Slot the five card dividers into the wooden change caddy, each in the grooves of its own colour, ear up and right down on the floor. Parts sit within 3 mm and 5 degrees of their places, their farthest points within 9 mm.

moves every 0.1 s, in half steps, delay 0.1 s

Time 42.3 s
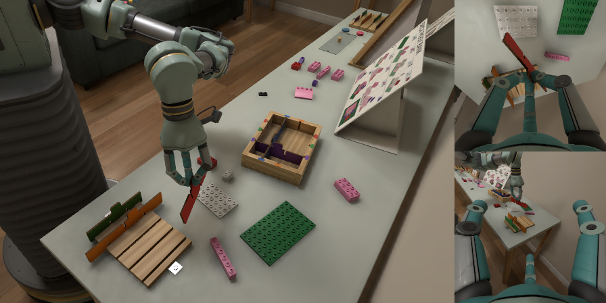C543 R369598330599507514511526404142t500418647i571541647m429541647e253618352 L488628366517596477595478480000t500509646i504496645m494496644e495593445

L565498577490456487500
L569498581492454494500
L574498584494452500500
L574496584493452501500
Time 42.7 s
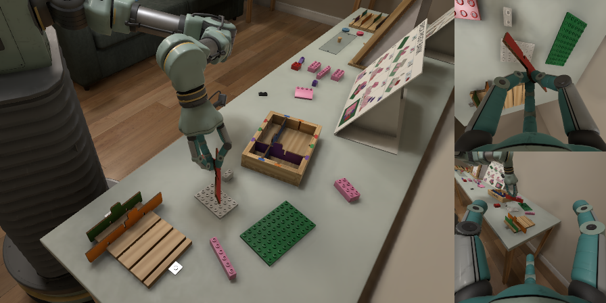C543 R369598330599507514511526404142t500418647i571541647m429541647e253618352 L500628379528593478596473507000t500509646i504496645m494496644e496587460

L574496584494452503500
L573496585491452503500
L574496587491452503500
L574494587490452501500
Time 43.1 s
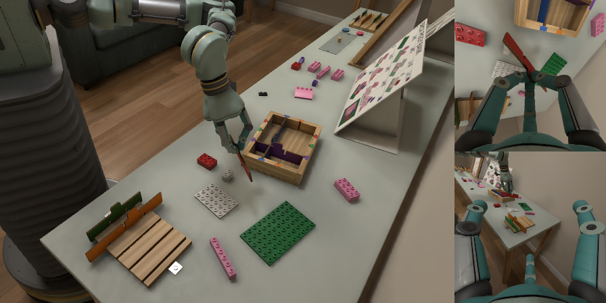C543 R369598330599507514511526404142t500418647i571541647m429541647e253618352 L513628394532593482590475536000t500509646i504496645m494496644e494578474

L573494585491454505500
L573492582491454508500
L572492581491456514500
L570492580492456518500
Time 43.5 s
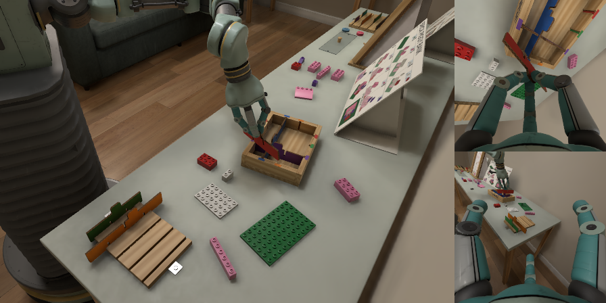C543 R369598330599507514511526404142t500418647i571541647m429541647e253618352 L526627408532594486578482560000t500509646i504496645m494496644e492567485

L570492580491458520500
L569494578491458520500
L570494580491456517500
L570496580491456514500
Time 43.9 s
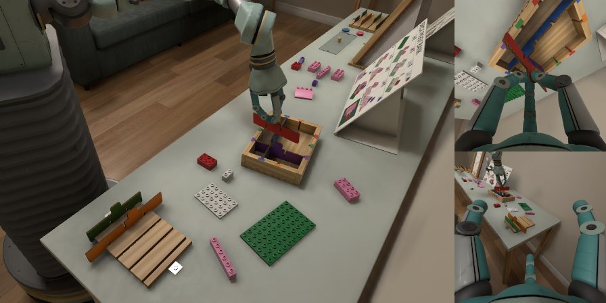C543 R369598330599507514511526404142t500418647i571541647m429541647e253618352 L538626421524596489562494579000t500509646i504496645m494496644e489561489

L567498577491462508500
L559504571493472504500
L542510553497484500500
L526514536499492499500
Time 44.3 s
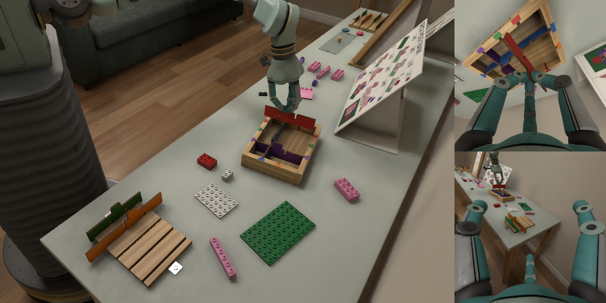C543 R370598330599507514511526404142t500418647i571541647m429541647e253618352 L549627434522597489546500589000t500509646i504496645m494496644e488558491

L510512516
hold
L499498501
hold
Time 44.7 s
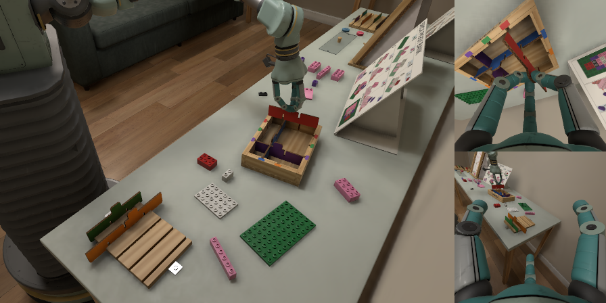C543 R370598330599507514511526404142t500418647i571541647m429541647e253618352 L550629436523597489545499589000t500509646i504496645m494496644e488558491

hold
hold
hold
L496496498
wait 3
L497508500
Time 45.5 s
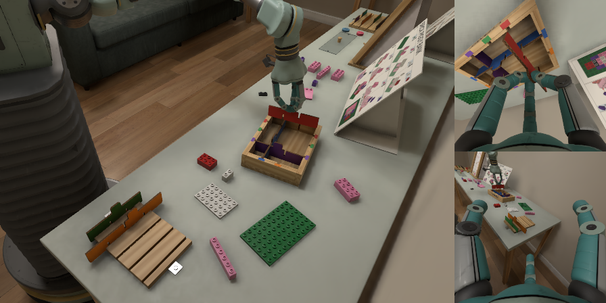C543 R370598330599507514511526404142t500418647i571541647m429541647e253618352 L550629435523597489545499589000t500509646i504496645m494496644e488558491

L497518500
L497526500
L497522500
L499518501
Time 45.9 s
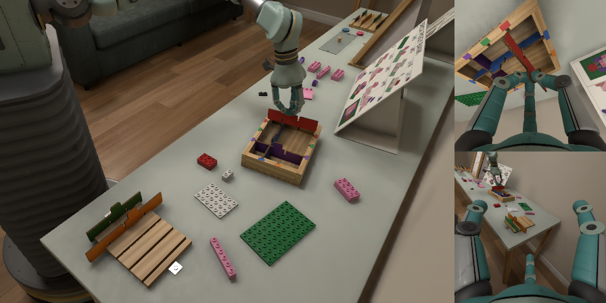C543 R370598330599507514511526404142t500418647i571541647m429541647e253618352 L550633435523597489545499589000t500509646i504496645m494496644e489560491

L497512500500500500500
L499512501
L497510500
L496508501
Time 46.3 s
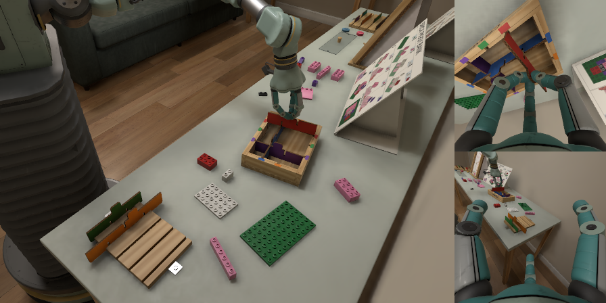C543 R370598330599507514511526404142t500418647i571541647m429541647e253618352 L550636435523597489545499589000t500509646i504496645m494496644e489561490

L496504501
L496506501501500501500
L497508503
L499512501501500504500
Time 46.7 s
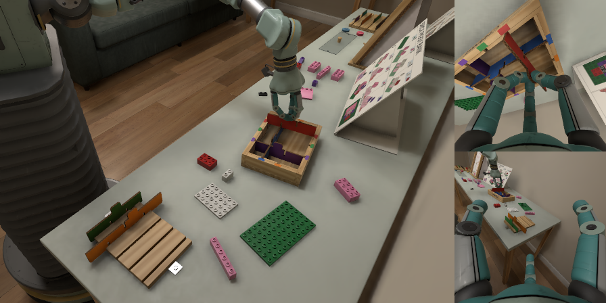C543 R369598330599507514511526404142t500418647i571541647m429541647e253618352 L550637435522597490545499589000t500509646i504496645m494496644e489561490

L500514500503500506500
hold
L497506500
hold
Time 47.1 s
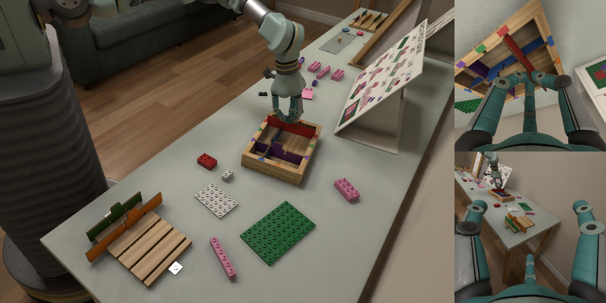C543 R370598330599507514511526404142t500418647i571541647m429541647e253618352 L551639435520598491545499589000t500509646i504496645m494496644e490563488

hold
hold
L497506500
L497512500
L497518500500500503500
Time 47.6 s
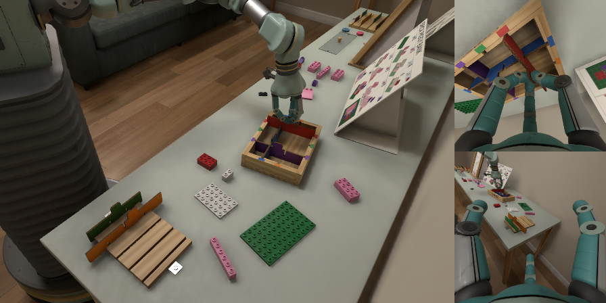C543 R369598330599507514511526404142t500418647i571541647m429541647e253618352 L551640435520598491545499589000t500509646i504496645m494496644e490564488

L499520501
L499522501
L496520501500500500500
L496518501
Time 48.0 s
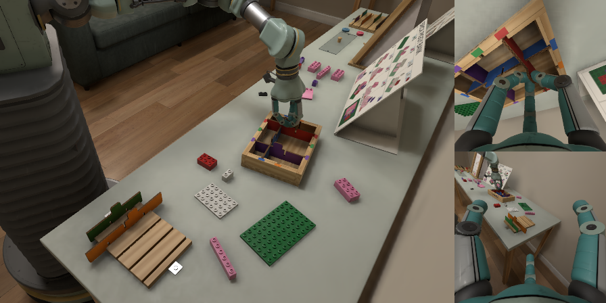C543 R369598330599507514511526404142t500418647i571541647m429541647e253618352 L551643435519598491545500590000t500509646i504496645m495496644e491566487

L497512500
L497508500
hold
hold
Lt500476484i473517475m527517476
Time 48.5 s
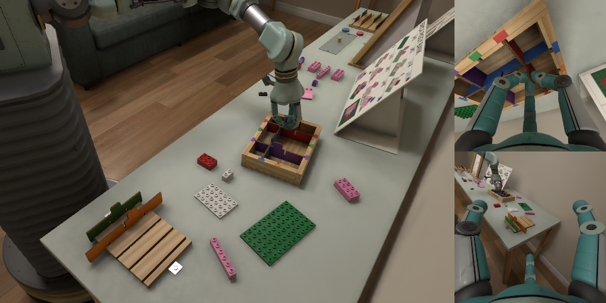C543 R369598330599507514511526404142t500418647i571541647m429541647e253618352 L551645435519598491545499590000t500510646i505495646m494495645e491566487

Lt500491495i489507493m511506493
Lt500501500i501500500m499500500
Lt500502500i502499500m499499500
Lt500503500i502499500m498499500
Lt500503499i503498499m497498499
Lt500505500i506497500m495498501
L499496501i507498500m495498501
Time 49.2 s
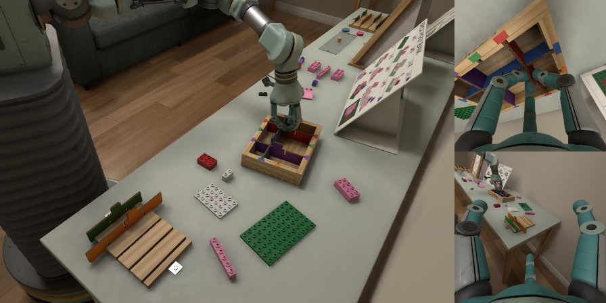C543 R370598330599507514511526404142t500418647i571541647m429541647e253618352 L550646435519598491545499589007t500514646i508493645m491494644e491566487

Lt500502501i506499501m496499502
Lm497499501
L497494500
L497484500i503499501
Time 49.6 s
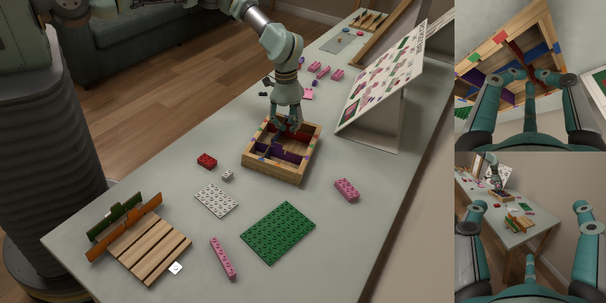C543 R370598330599507514511526404142t500418647i571541647m429541647e253618352 L551646435519598491545499589016t500517647i513492646m486492646e491566487

L496472501
L489458494
L478454485500504500500
L454462466500514500500i500501500
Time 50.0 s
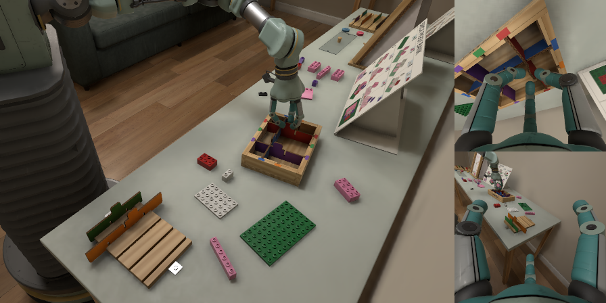C543 R370598330599507514511526404142t500418647i571541647m429541647e253618352 L549640434519598491545499589018t500517647i515491647m486492646e490564488

L433474450501524499500i499500500
L417490438503534494500
L413496434505540487500
L414500436508544482500
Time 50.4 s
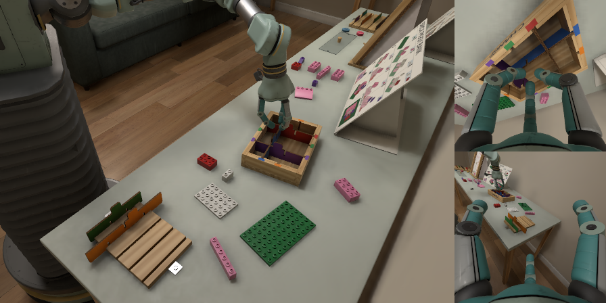C543 R370598330599507514511526404142t500418647i571541647m429541647e253618352 L537638424520597489560496580018t500517647i514491646m486492646e490562489

L415500437508544479500
L415502437509542478500
L415502437509542478500
L413502434508544482500
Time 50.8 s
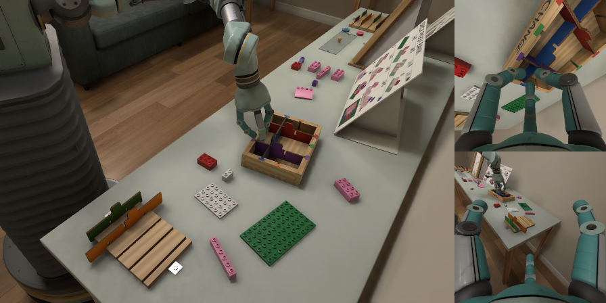C543 R369598330599507514511526404142t500418647i571541647m429541647e253618352 L523638413530595488577484562018t500517647i514491646m486492646e491565487

L413500434509546486500
L411500433510546493500
L410500431510548499500
L411500430510548502500
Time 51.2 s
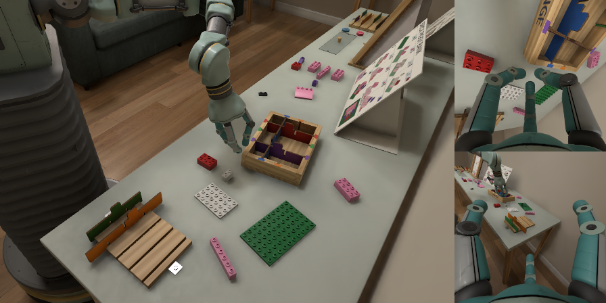C543 R369598330599507514511526404142t500418647i571541647m429541647e253618352 L509639401532594485589476538018t500517647i514491646m486492646e493575480

L411500430510548504500
L413498431510546504500
L414498433511546506500
L415496434510548507500
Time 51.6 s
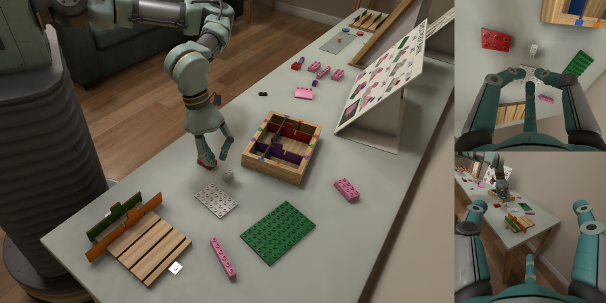C543 R369598330599507514511526404142t500418647i571541647m429541647e253618352 L494639389525595483597477510018t500517647i514491646m486492646e495587468

L417496436507548510500
L421496440502546514500
L426498443499544520500
L431498447495542524500
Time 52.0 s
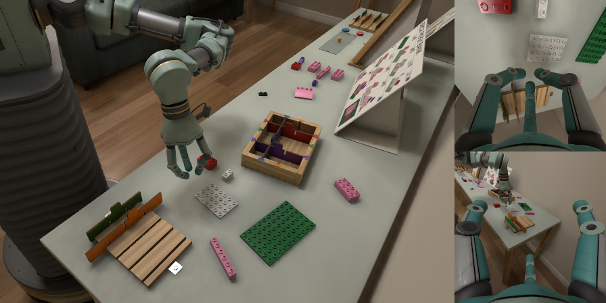C543 R369598330599507514511526404142t500418647i571541647m429541647e253618352 L480639378512597480597484483018t500517647i514491646m486492646e494594456

L435496449489540527500
L436496450487538527500
L438496452484538526500
L436500450482540525500
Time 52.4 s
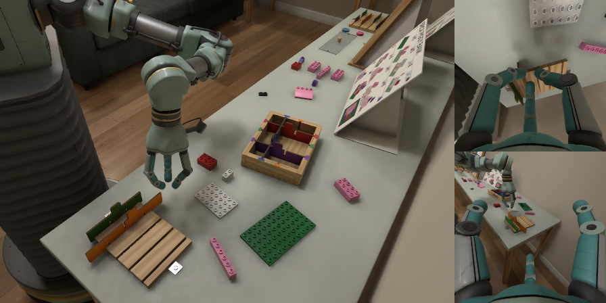C543 R369598330599507514511526404142t500418647i571541647m429541647e253618352 L468639369492596474592497461018t500517647i514491646m486492646e493599450

L435500449481538521500
L433502447483534514500
L432506449486528508500
L444518459490518504500
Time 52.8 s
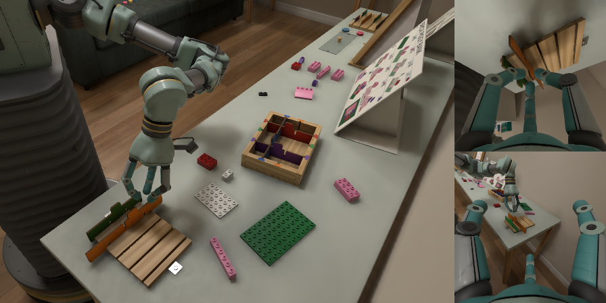C543 R369598330599507514511526404142t500418647i571541647m429541647e253618352 L456639360476592468582501442018t500517647i514491646m486492646e490606443

L461530471
L480534488
L492530497
L499518501
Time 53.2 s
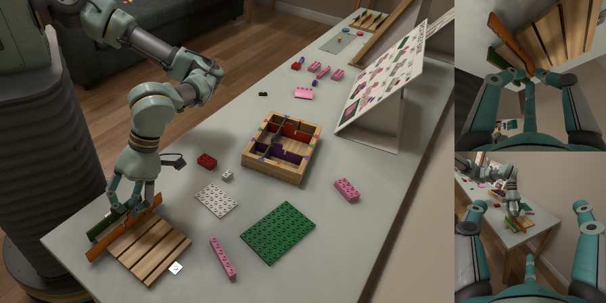C543 R369598330599507514511526404142t500418647i571541647m429541647e253618352 L451645356474591467579500439018t500517647i514491646m486492646e487611440

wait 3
L500498503
hold
L501498504
L501498504
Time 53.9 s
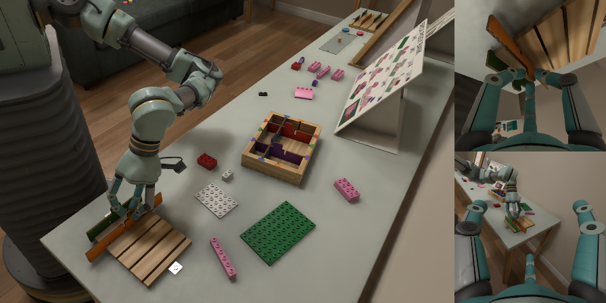C543 R369598330599507514511526404142t500418647i571541647m429541647e253618352 L451646356474591467579500439018t500517647i514491646m486492646e487612441

hold
hold
hold
Lt500494500i496503500m504502500
hold
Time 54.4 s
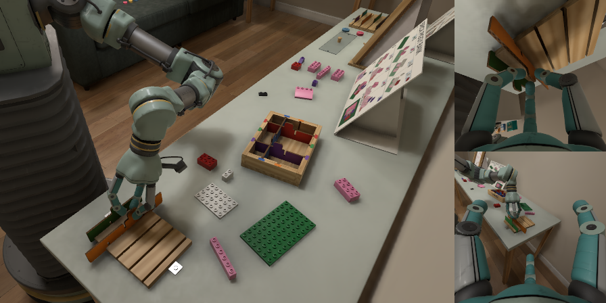C543 R369598330599507514511526404142t500418647i571541647m429541647e253618352 L452646356474591467579500439016t500516647i514492647m486492646e487611441

Lt500494500i496503500m504502500
Lt500494500i496503500m504503500
Lt500499500i498502500m504503500
Lt500500499i500500499m505503500
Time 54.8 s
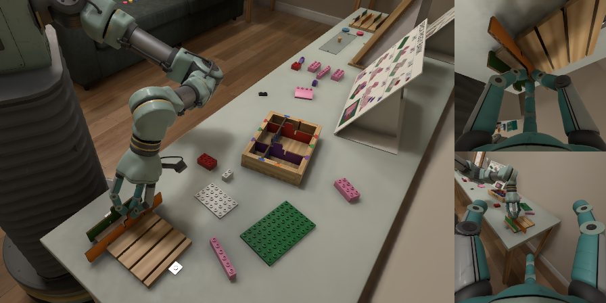C543 R369598330599507514511526404142t500418647i571541647m429541647e253618352 L452646356474591467579500439007t500511648i510494647m490494647e487611441

Li500500499m506504499
Lt500497499i499501499m504503499
Lt500484492i483510490m515510489
Lt500472483i470518476m528517475
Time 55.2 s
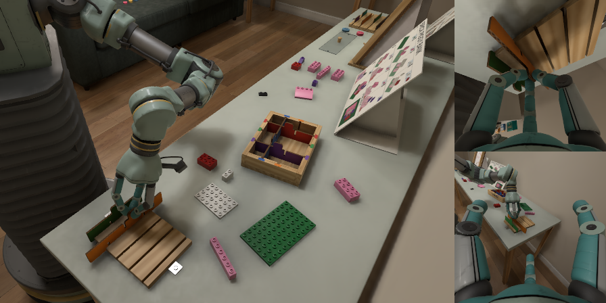C543 R369598330599507514511526404142t500418647i571541647m429541647e253618352 L452646356474591467579500439003t500511647i508495646m494495647e487611441

Lt500466474i464522464m535522461
Li467521466m534522462
L499496501t500468475i466521465
L499490501t500468476m534522462
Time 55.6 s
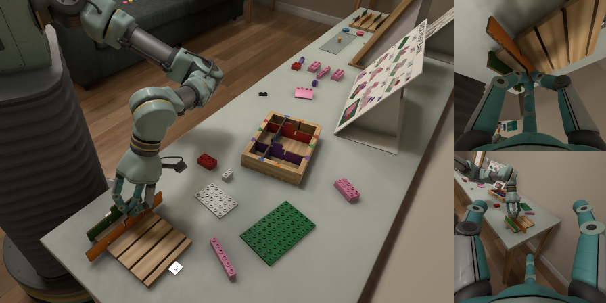C543 R369598330599507514511526404142t500418647i571541647m429541647e253618352 L452646356474591467579500439000t500509646i505495645m495495646e487611441

L499480501500502500500
L500466503
L500450503
L501436501
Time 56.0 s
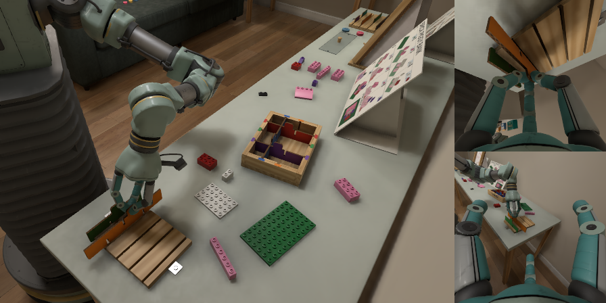C543 R369598330599507514511526404142t500418647i571541647m429541647e253618352 L452642356474591467579500439000t500508646i505495645m495495646e488609440

L499432501e513466482
L499440501
L499456501
hold
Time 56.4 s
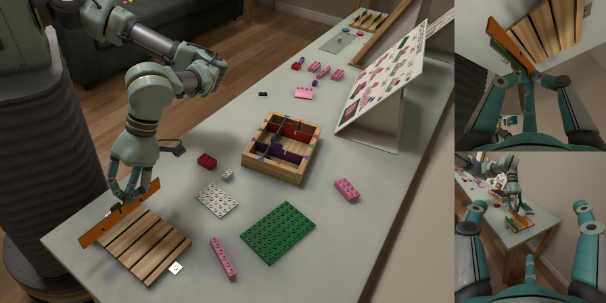C543 R369598330599507514511526404142t500418647i571541647m429541647e253618352 L452632356474591467579500439000t500508646i505495645m495495646e490603438

hold
hold
L504488504
L511478509500496500500
L531470521506488500500
